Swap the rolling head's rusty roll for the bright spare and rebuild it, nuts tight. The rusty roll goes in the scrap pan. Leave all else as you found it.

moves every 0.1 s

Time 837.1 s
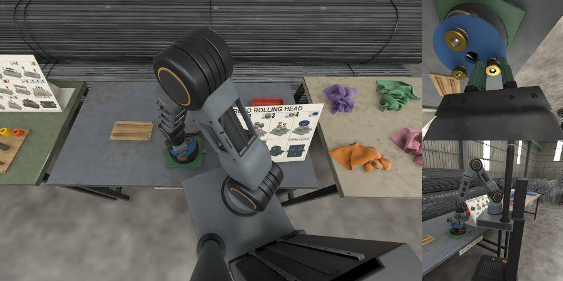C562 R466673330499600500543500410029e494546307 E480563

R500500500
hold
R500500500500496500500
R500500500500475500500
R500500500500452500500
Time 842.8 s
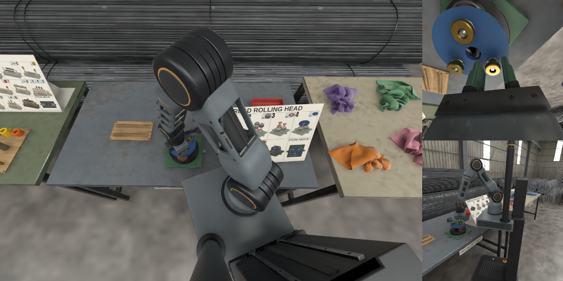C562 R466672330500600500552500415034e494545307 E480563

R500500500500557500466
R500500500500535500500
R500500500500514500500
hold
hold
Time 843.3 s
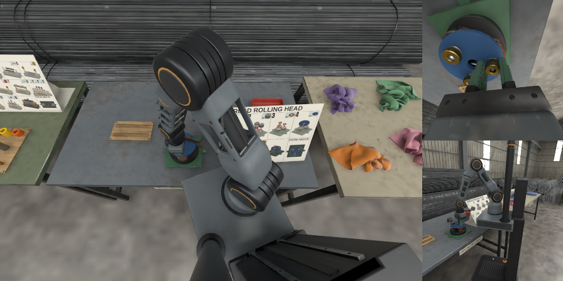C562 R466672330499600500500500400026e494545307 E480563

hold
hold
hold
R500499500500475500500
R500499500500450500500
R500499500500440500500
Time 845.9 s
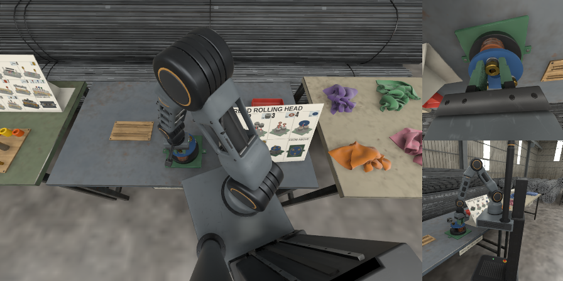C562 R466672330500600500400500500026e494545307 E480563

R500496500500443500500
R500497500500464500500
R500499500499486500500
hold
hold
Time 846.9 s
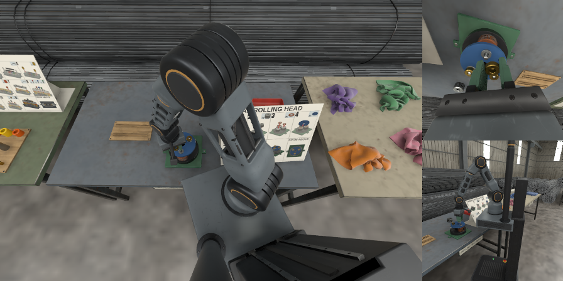C562 R461662328500600500405500468026e499541301 E480563

R472505490500556500500
R471513491500557500500
R470517493500558500500
R470520496500558500500
R471522499500558501500
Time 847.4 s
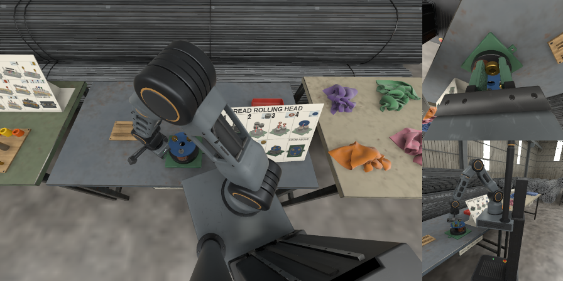C562 R446669324501600500425500567026e486548301 E480563

R470525501500558501500
R470529503500558500500
R470533506500557500500
R472536507500552501500
R479536506500540501500
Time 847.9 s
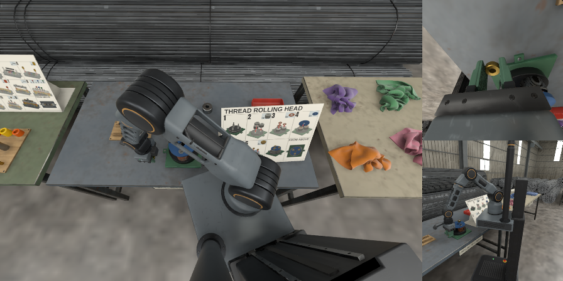C562 R430686326500600500519500598026e471564306 E480563

R487532505500525500500
R494524503500513500500
R498517501500504501514
R500508500
R501502500500500500500
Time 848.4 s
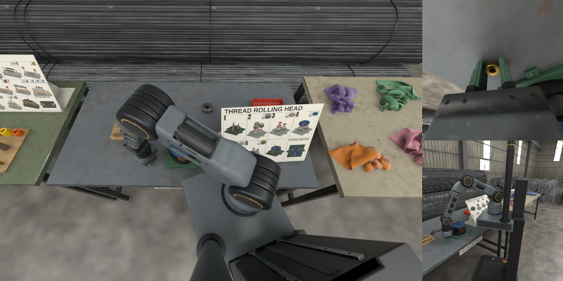C562 R426698327500600500542501591030e466575308 E480563

hold
hold
hold
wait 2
R500487500
R501473501501502500500
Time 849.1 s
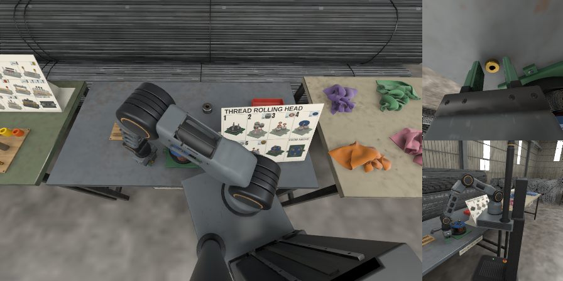C562 R427696327500600499542500591040e467573308 E480563

R507459503501512500500
R513452505500525500500
R520453507499539500500
R526460509499550500500
R529468511500556499500
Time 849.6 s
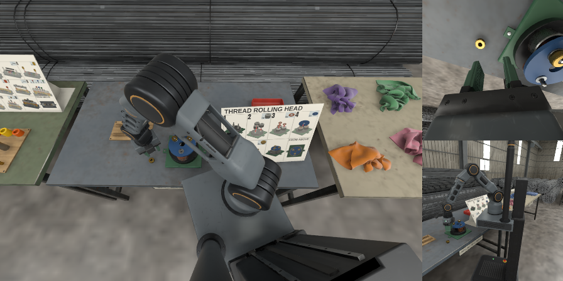C562 R436671330499600500588501547040e480555305 E480563

R529475511500557499500
R528481511500556500500
R528485511500556500500
R528488510500556499500
R528490510499556499500
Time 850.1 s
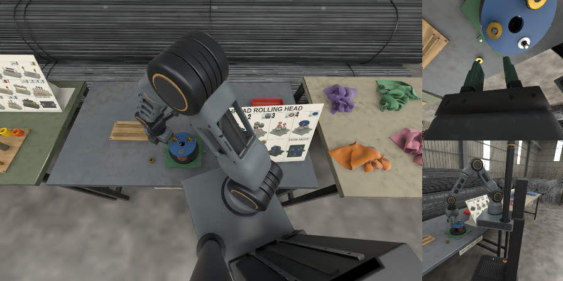C562 R450662336500600500590500456040e492545305 E480563

R528493510500556500500
R528495511500556500500
R528498511500556499500
R528501511500556499500
R528505510500555499500
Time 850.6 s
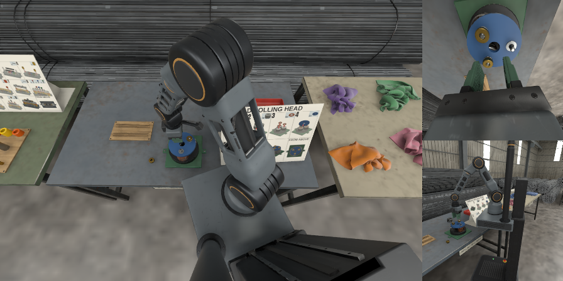C562 R466661342500600500497500400040e501542306 E480563

R527510510500553500500
R522518508500545500500
R516525506500533500500
R508526503500518499500
R503521501500506499460
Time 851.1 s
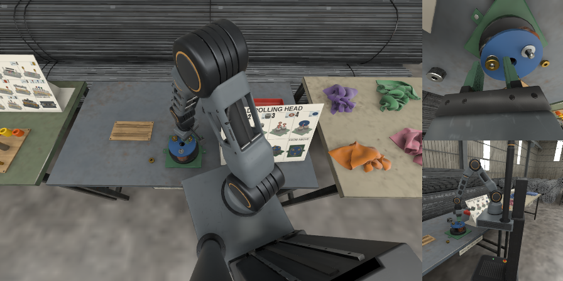C562 R475672345500600499439499420040e500546314 E480563

R500512500
hold
R500500500
hold
hold
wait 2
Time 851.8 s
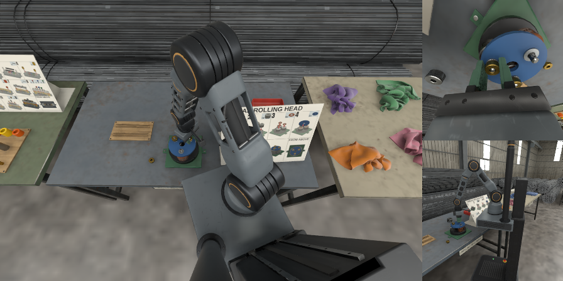C562 R475674345500600500440500420026e499547316 E480563

R500500500500475500500
R500500500500450501500
R500500500500440501500
R500500500500439501500
R500500500500439500500
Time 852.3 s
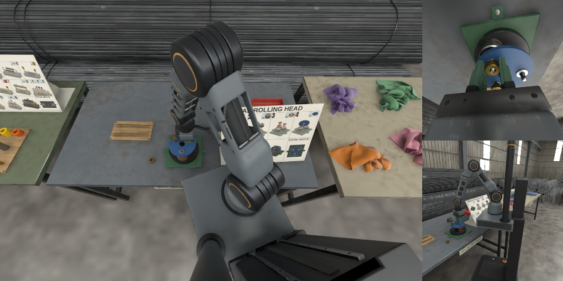C562 R475674345500600500515500401026e499547316 E480563

R500500500500440500500
R500500500500440500500
R500500500500440500500
R500500500500439501500
R500500501500440501500
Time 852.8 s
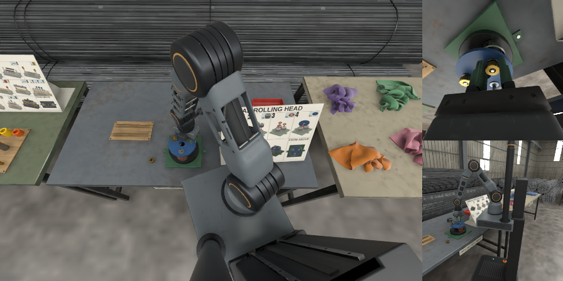C562 R475673345500600500596500470026e499547316 E480563

R500500501500439500500
R500500501500439500500
R500500501500440501500
R500500501500440501500
R500500501500439501500
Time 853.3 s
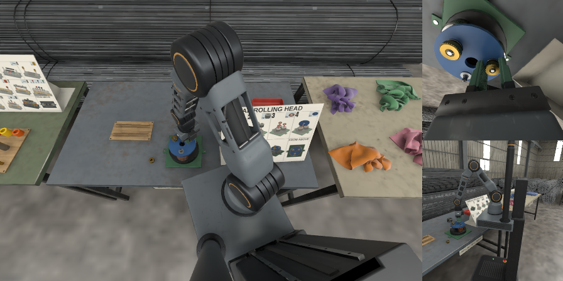C562 R476673345500600500568500573026e499547316 E480563

R499500501500440501500
R499500501500439501500
R499500501500439501500
R499500501500439500500
R499500500500440500500
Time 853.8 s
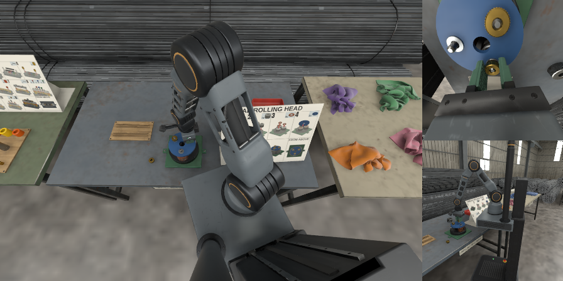C562 R476673345500600500475500597026e499547316 E480563

R499500500500439501500
R499500500500438501500
R499500500500439500500
R499500500500439500500
R499500500500439501500
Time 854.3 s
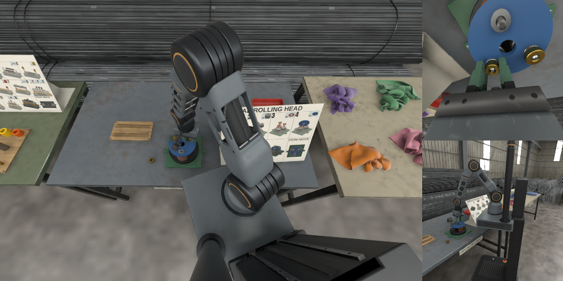C562 R475673345500600500400500508026e499547316 E480563

R499500500500443501510
R500500500500465501508
R500500500500487500500
hold
hold
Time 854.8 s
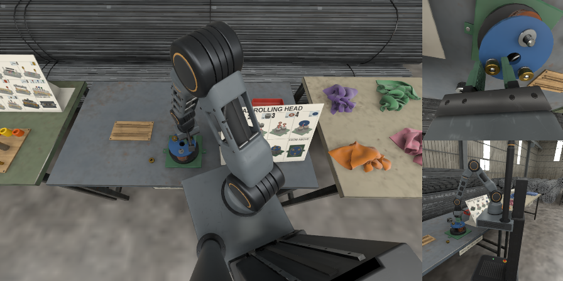C562 R475673345501600500411501455034e499547316 E480563

hold
hold
hold
R500500500500525501500
R500500500500550501500
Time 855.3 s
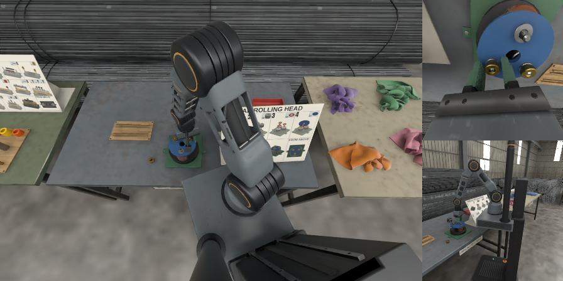C562 R475673345499600500402499479034e499547316 E480563

R500500500500560500500
R500499500500559499500
R500500500500560499500
R500500500500561500500
R500500500500561500500
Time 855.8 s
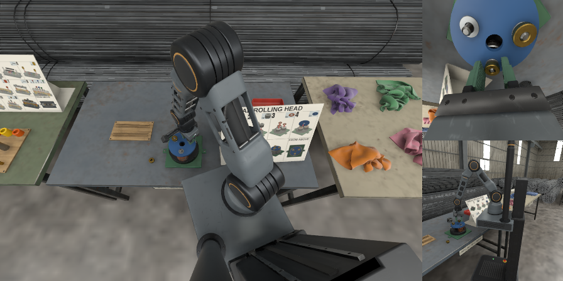C562 R475673345500600500438500578034e499547316 E480563

R500500500500561500500
R500500500500560500500
R500500500500561500500
R500500500500560500500
R500500500500560500500
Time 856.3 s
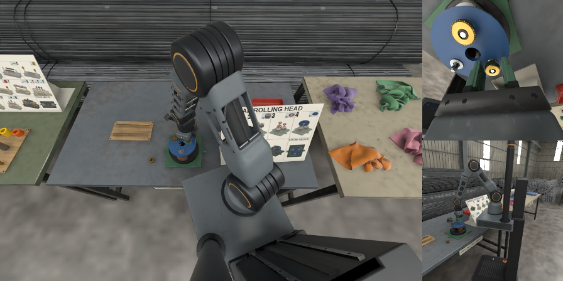C562 R475673345500600500543500590034e499547316 E480563

R500500500499560500500
R500500500499560500500
R500500500500561500500
R500500500500560500500
R500500500500561500500
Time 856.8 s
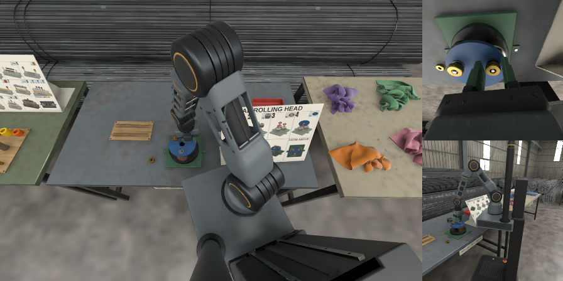C562 R475673345500600500600500500034e499547316 E480563

R501500500500561500500
R501500500500560500500
R500500500500561500500
R500500500500560500500
R500500500500557500466
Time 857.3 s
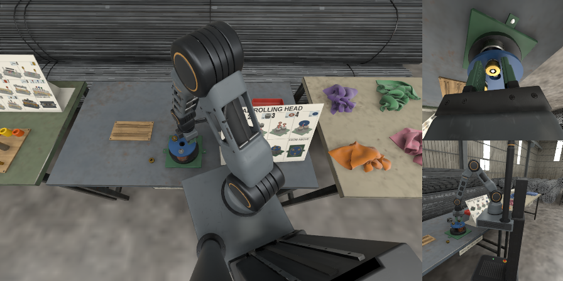C562 R475673345500600500545500411034e499547316 E480563

R500499500500536500500
hold
hold
hold
R500500500500500500500
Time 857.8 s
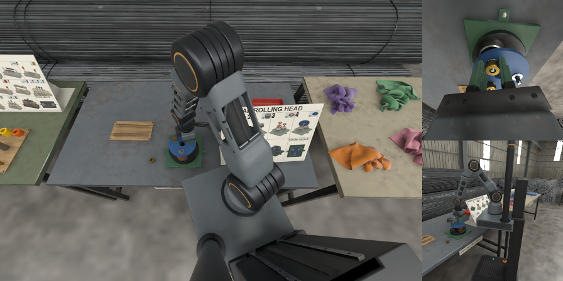C562 R475673345500600500525500403026e499547316 E480563

R500500500500496500500
R500500500500475500500
R500500500500453500500
R500500500500442500500
R500500500500440500500
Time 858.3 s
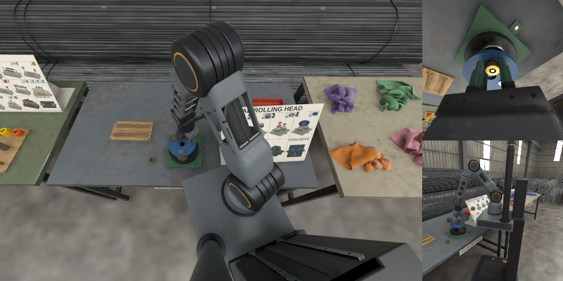C562 R475673345500600500581500441026e499547316 E480563

R500500500500439500500
R500500500500440500500
R500500500500440500500
R500500500500439500500
R500500500500440500500
